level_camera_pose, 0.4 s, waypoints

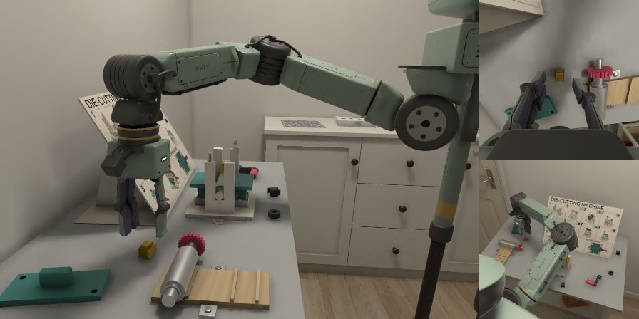R -159 272 531, 0 100 0, 96 0 -27, 48. Base. Camera 1118, 0 28 96, 100 -2 0
R460568383500600500596500473048 B500500500

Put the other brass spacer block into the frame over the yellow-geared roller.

R460575383500600500596500473048
